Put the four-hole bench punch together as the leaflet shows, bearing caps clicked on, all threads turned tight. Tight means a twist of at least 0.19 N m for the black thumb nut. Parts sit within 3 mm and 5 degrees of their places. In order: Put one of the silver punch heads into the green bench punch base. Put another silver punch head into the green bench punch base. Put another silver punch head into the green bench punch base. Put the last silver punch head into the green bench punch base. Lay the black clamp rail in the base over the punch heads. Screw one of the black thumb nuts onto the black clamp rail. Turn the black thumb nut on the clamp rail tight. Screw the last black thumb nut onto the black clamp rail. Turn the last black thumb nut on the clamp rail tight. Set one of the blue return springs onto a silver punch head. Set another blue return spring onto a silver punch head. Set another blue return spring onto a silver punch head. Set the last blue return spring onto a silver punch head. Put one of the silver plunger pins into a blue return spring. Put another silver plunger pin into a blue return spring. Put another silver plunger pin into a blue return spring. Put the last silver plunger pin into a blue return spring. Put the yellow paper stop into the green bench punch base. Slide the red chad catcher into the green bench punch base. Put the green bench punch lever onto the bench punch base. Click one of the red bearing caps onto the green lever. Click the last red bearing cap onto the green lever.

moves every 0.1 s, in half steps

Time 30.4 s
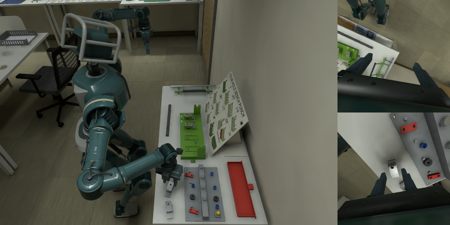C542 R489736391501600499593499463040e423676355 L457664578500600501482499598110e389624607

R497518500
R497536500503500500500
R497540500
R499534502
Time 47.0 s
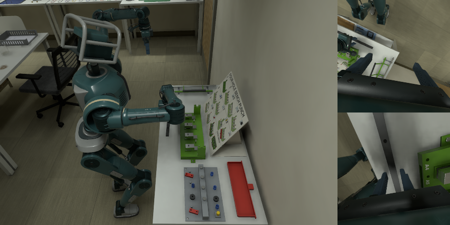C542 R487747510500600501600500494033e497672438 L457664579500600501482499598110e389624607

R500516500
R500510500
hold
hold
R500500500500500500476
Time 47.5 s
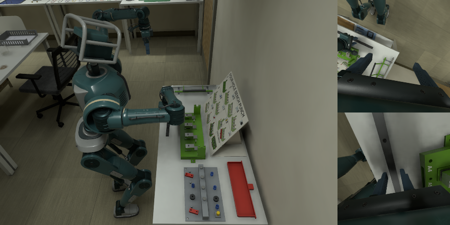C542 R487749510500600501600500494033e497673438 L457664578500600501482499598110e389624607

hold
hold
hold
hold
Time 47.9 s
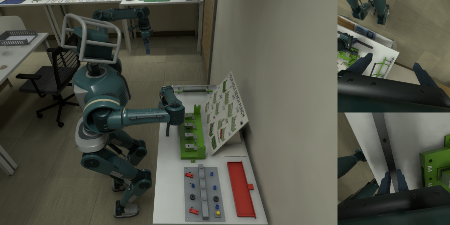C542 R487749510500600501600500494018e497673438 L457664578500600501482499598110e389624607

hold
R500496500
R500474500
R502448501e501464496 Le500500500
R500428500
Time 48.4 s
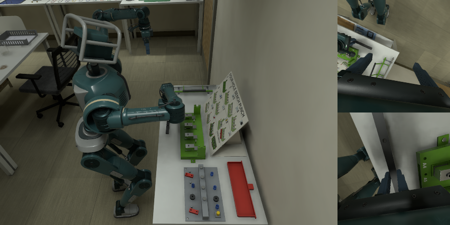C542 R487742510500600501600500494017e497670437 L457664578500600501482499598110e389624607

R503418497
R517418483
R535426467
R555440450
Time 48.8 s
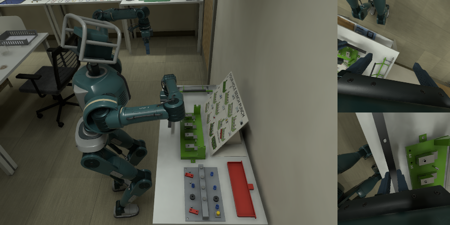C542 R493726505500600501600500494017e497660431 L457664579500600501482499598110e389624607

R566452441500498500500
R570456436
R568456435
R571454435498498499500
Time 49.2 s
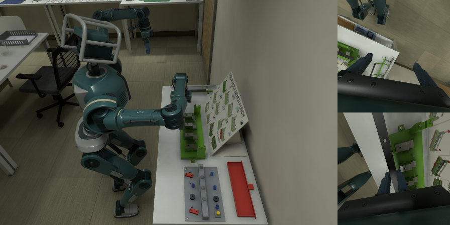C542 R508716491500600501600500496017e495657417 L457664578500600501482499598110e389625607

R570458436
R570472436
R565494438500498500500
R548538454
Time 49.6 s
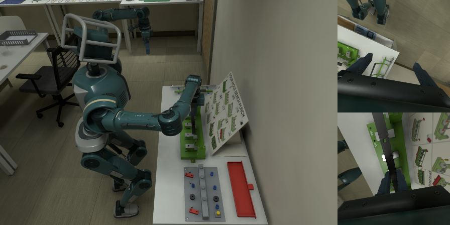C542 R522713477500600501600500498017e492657408 L457664578500600501482499598110e389625607

R528576474e502532491
R512584489498500499500e504534498
R503570497e503528500
R499548502
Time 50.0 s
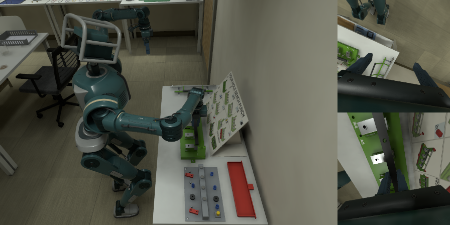C542 R525730475500600500600500498017e493664407 L458664578500600501482499598110e389624607

R499526502
R500512500
R500506500
R500502500
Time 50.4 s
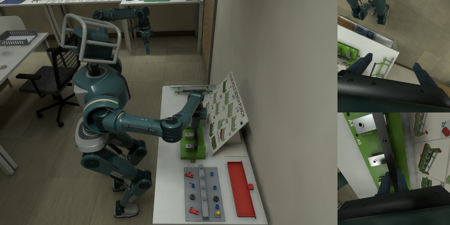C542 R525733475501600500600499498017e493666407 L457664578500600501482499598110e389624607

R499500502
hold
hold
R500498500
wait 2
R500500500
R498502499503500500500
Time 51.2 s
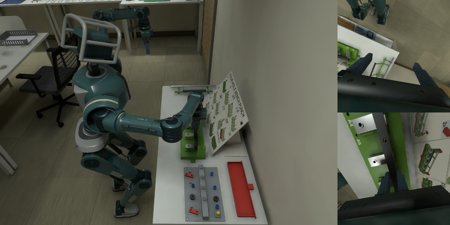C542 R525733475501600500600499498017e493666408 L457664578500600501482499598110e389624607

R498504499
R500506500
R500508500
R500510500
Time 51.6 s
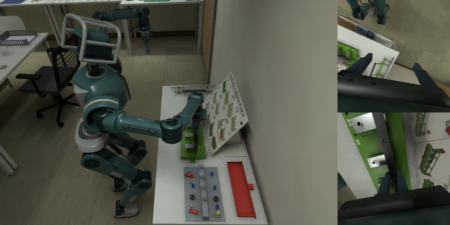C542 R525735475501600502600499498017e493667407 L458664579500600501482499598110e389624607

R500510500
R500508500
R500508500
R500508500
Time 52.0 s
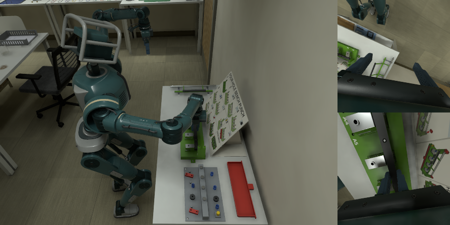C542 R525738475501600502600499498017e493668407 L457664578500600501482499598110e389624607

R498508499
R498508499
R500508500
R500508500
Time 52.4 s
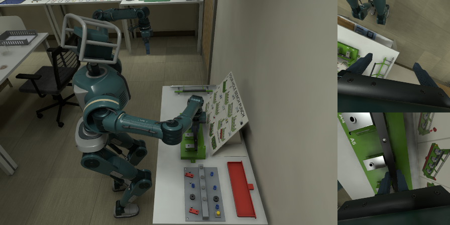C542 R525740475501600502600499498017e493669407 L457664578500600501482499598110e389624607

hold
hold
R500502500500500500510
R500502500500500500508
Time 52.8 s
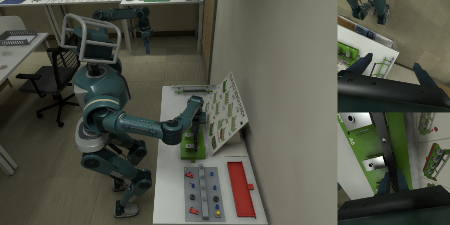C542 R525741475501600501600499498024e493670408 L457664578500600501482499598110e389624607

hold
hold
R500496500
R500474500
R501454496
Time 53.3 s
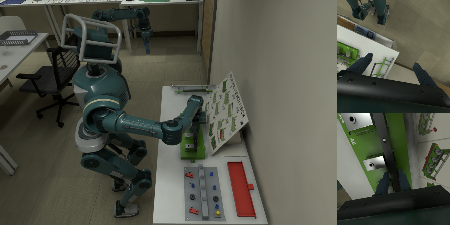C542 R525739475501600502600499498025e493669407 L457664578500600501482499598110e389624607

R497456470
R492468440499500502514
R489470418
R489468410
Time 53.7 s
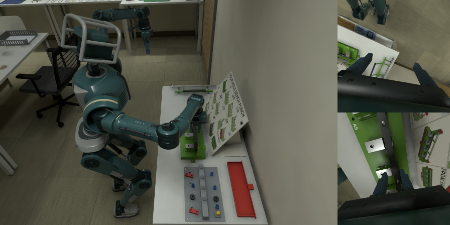C542 R524730464501600501600499498037e488665397 L457664578500600501482499598110e389625607

R490466406e451482422
R490468406e447482427
R488472404
R488482402
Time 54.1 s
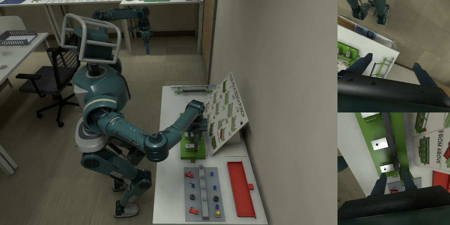C542 R521723443501600501600499498039e477662381 L457664579500600501482499598110e389624607

R489496400
R488510402
R490520403
R490526403
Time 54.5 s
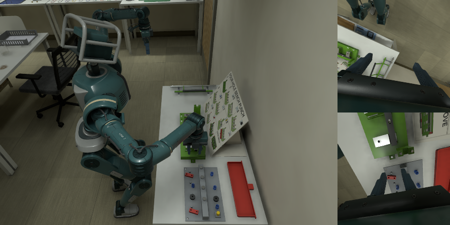C542 R519725421501600501600500498039e464665369 L457664578500600501482500598110e389624607

R489528400
R488528402498500499500
R490526403
R490526403497500500500
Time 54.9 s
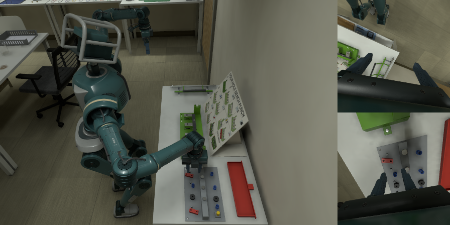C542 R517731400501600501600499498039e451669361 L457664578500600501482499598110e389624607

R490530406
R490530414
R492524437
R496516462
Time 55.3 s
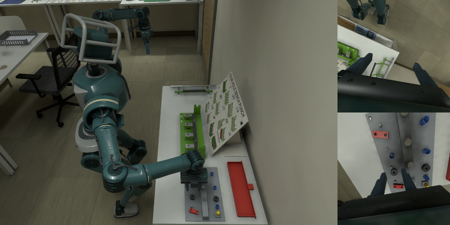C542 R515737382501600500600499498039e443670358 L457664578500600501482499598110e389624607

R497510479
R498504490
R500502497
hold
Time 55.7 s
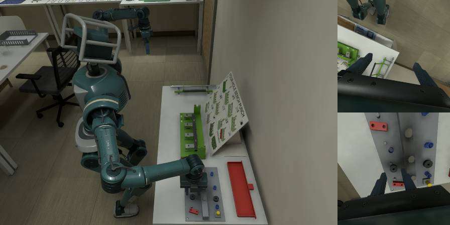C542 R514738379501600500600499498039e442670358 L457664578500600501482499598110e389624607

hold
hold
R500518500
R499538502500502500500
R499540502
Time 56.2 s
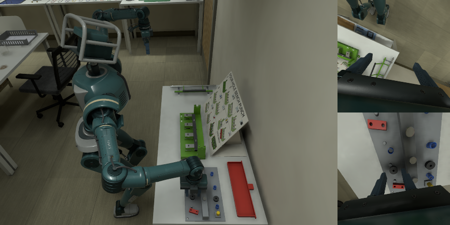C542 R514742379501600500600499497039e443671358 L457664579500600501482499598110e389624607

R500532500
R500520500
R500512500500500500476
hold
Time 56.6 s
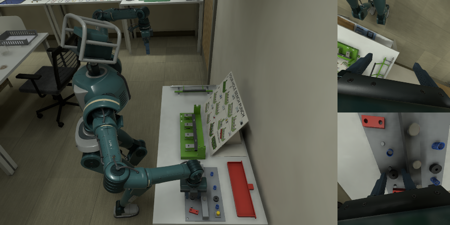C542 R514747379501600500600499497036e444671359 L457664578500600501482499598110e389624607

hold
hold
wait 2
R500498500
R500492500500500500490
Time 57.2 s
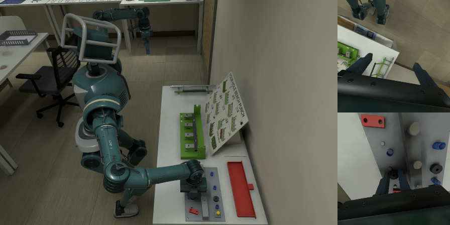C542 R514747379501600500600499497023e444671359 L457664578500600501482499598110e389624607

R500482506500496500500
R504460535500478500500
R507442568500456500500
R510440591500440500500e532486512 Le500500500
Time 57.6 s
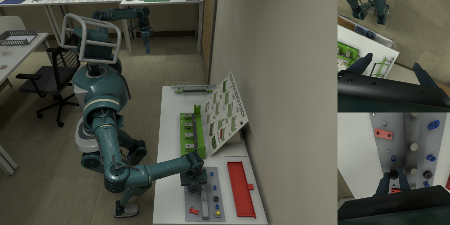C542 R515739387501600500599499514023e445671359 L457664578500600501482499598110e389624607

R511450603502432501500e547482520
R512456607502430501500
R511460611500428500500
R511460611500428500500
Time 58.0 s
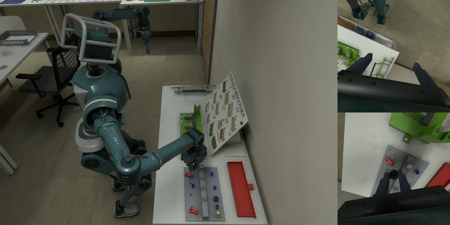C542 R517729410501600500578499562023e457667364 L457664578500600501482499598110e389624607

R513460610500428500500
R511468608500430500500e568476552
R511478611500428500500
R513494610500428500500
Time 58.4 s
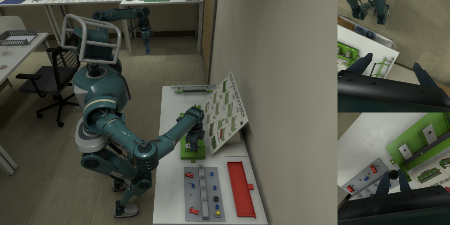C542 R520722434501600499534500594023e472663375 L457664578500600501482499598110e389625607

R511508608502428501500
R512516607502430501500
R511516608500430500500
R511516611500428500500
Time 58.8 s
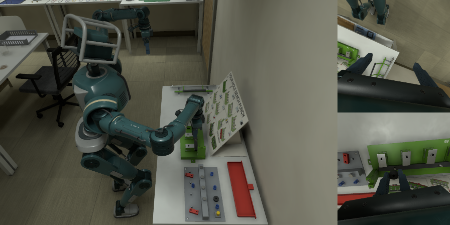C542 R522724458500600500481500598023e485663392 L457664578500600501482499598110e389625607

R513516610501428498500e547504592
R513516610501428498500e538502593
R511516606501430498500
R509516596500436500500
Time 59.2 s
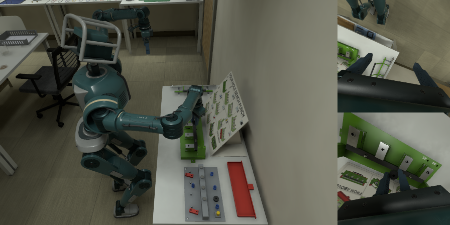C542 R524728482500600500433500574023e494664413 L457664579500600501482499598110e389625607

R510516583500444500500
R508516555501462498500
R503516530501480498500
R502512513501492498500
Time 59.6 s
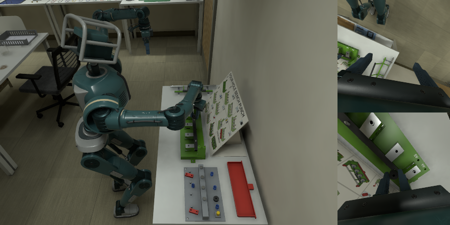C542 R526732495500600500414500550023e497667425 L457664579500600501482499598110e389625607

R500508506500496500500
R502506501
R500504500
hold
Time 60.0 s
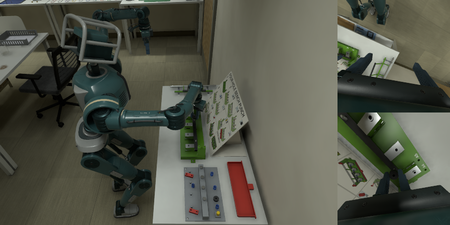C542 R526733496500600500413500549023e497668426 L457664578500600501482499598110e389625607

hold
hold
R498500499
R496502499501500498500
R497506500
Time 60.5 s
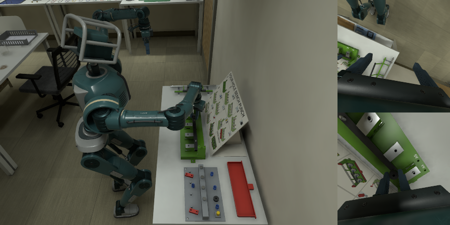C542 R525733496501600500413501549023e497668426 L457664578500600501482499598110e389625607

R498508499
R501510498
R501510498
R500510500
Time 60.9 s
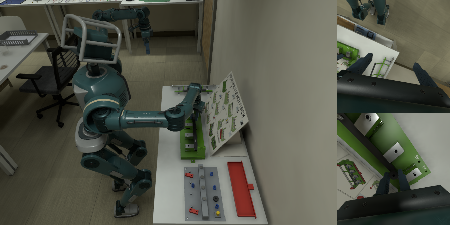C542 R525735495501600500413501549023e497669426 L457664578500600501482499598110e389625607

R500510500
R500508500
hold
hold
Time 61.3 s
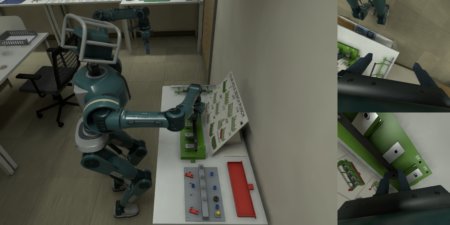C542 R525737495501600501413501549023e497670426 L457664579500600501482499598110e389625607

R500500500500550500500
R500502500500598500500
R500500500500616500500
R500500500500618500500
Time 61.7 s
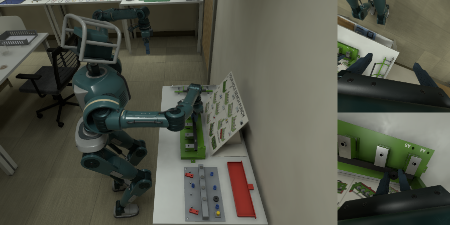C542 R525737495501600500464500593023e497670426 L457664579500600501482499598110e389625607

R500500500500616500500e500492506
R500500500500618500500
R500502500500618500500
R500502500500618500500
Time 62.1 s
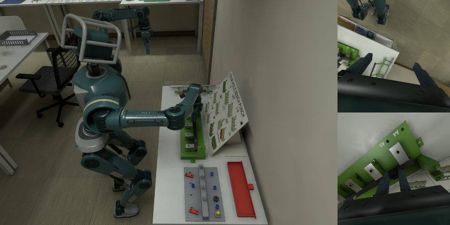C542 R525737496500600499550500587023e497669427 L457664578500600501482499598110e389625607

R500502500500616500500
R500502500500616500500
R500502500500618500500
R500500500500618500500e500490503
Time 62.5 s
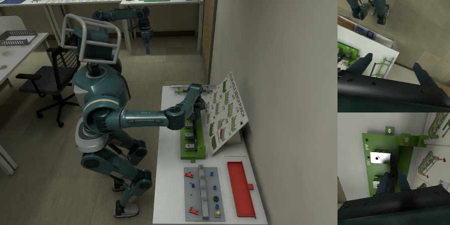C542 R525737496500600500599500517023e497669427 L457664578500600501482499598110e389625607

R500500500500618500500
R500502500500616500500
R500502500500616500500
R500502500500618500500
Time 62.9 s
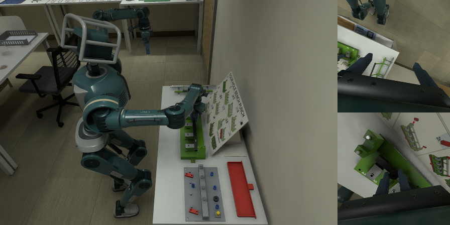C542 R525737496499600500576501435023e497667427 L457664578500600501482499598110e389624607

R500500500500616500500
R500500500500616500500
R500500500500616500500
R500500500500618500500e500490503
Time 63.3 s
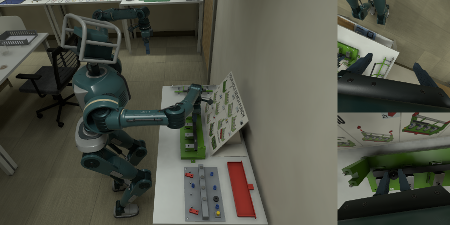C542 R525737496500600501498501400023e497667427 L457664578500600501482499598110e389624607

R498500499500618500500
R498502499500616500500
R498500499500616500500
R498500499500618500500
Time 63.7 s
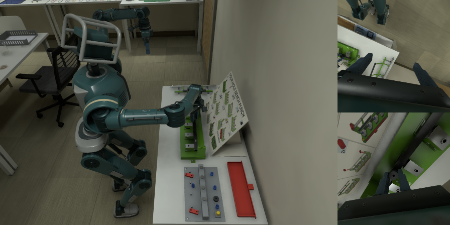C542 R525737495501600501422501438023e497665427 L457664579500600501482499598110e389625607

R498500499500618500500
R498500499499610502500e499486504
R498500499500568500500
R498500499500524500500
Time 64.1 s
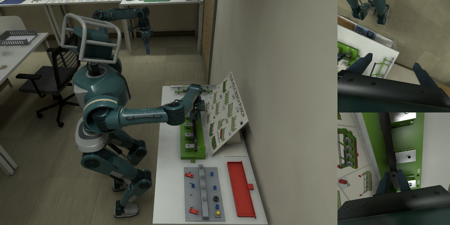C542 R525737495501600501400501496023e497663427 L457664579500600501482499598110e389624607

hold
hold
R498500499499500502510
R498500499499500502507
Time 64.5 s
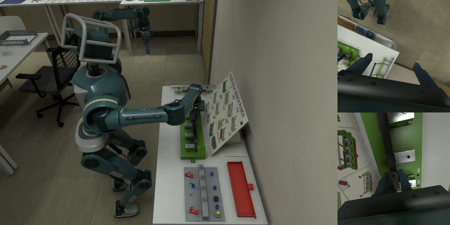C542 R525737495500600501400500497031e497663428 L457664578500600501482499598110e389624607

R500500500
hold
R502500501500492500500
R500500500500452500500
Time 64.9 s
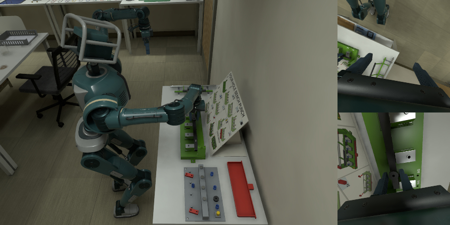C542 R525737495500600500400500491030e497663428 L457664578500600501482499598110e389624607

R500500500500408500500
R500500500500388500500
R500500500500384500500
R500500500500384500500
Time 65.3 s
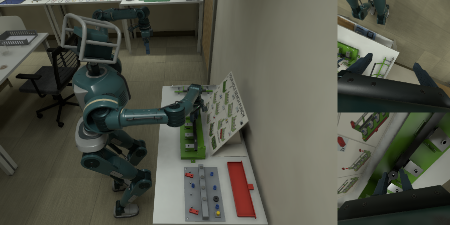C542 R525737495500600500440500420030e497665427 L457664578500600501482499598110e389624607

R500500500500384500500
R500500500500386500500
R500500500500384500500
R500500500500384500500
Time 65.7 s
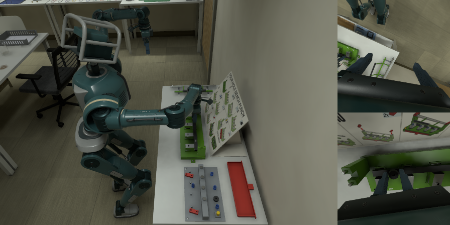C542 R525737495500600500522500402030e497666427 L457664578500600501482499598110e389624607

R500500500500384500500
R500500500500386500500
R500500500500384500500
R500500500500384500500e500500500
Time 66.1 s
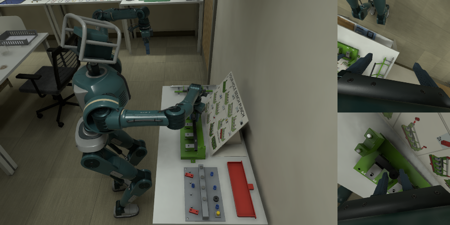C542 R525737495500600500589500454030e497668427 L457664578500600501482499598110e389624607

R500500500500386500500
R500500500502386501500
R500500500502384501500
R500500500500384500500
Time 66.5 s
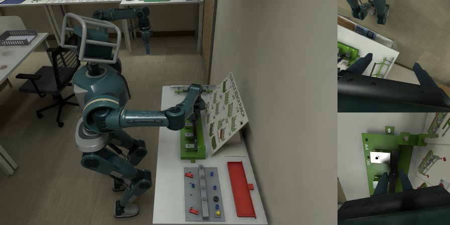C542 R525737495500600500593500538030e497669426 L457664578500600501482499598110e389624607

R500500500500384500500
R500500500500384500500
R500500500500386500500
R500500500500384500500
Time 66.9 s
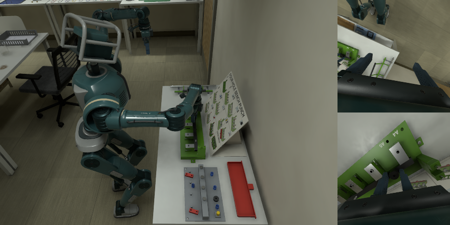C542 R525737495500600500531500595030e497670426 L457664578500600501482499598110e389624607

R500500500500384500500e502498501
R500500500500386500500
R500500500500384500500
R500500500500386500500
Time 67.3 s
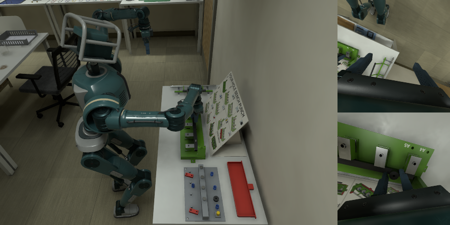C542 R525737495500600500447500585030e497670426 L457664579500600501482499598110e389624608

R500500500500394500483
R500500500500432500500
hold
hold
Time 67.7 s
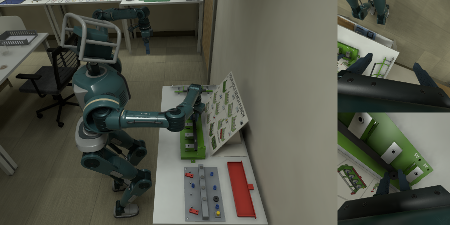C542 R525737495500600500418500557022e497670426 L457664578500600501482499598110e389624608

R500500500500508500500
R500500500500548500500
R500500500500594500500
R500500500500614500500e502494504
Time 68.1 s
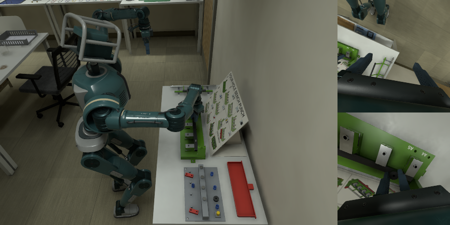C542 R525737495500600500453500588022e497670426 L457664579500600501482499598110e389624608

R500500500500616500500
R500500500500618500500
R500500500500618500500
R500500500500616500500
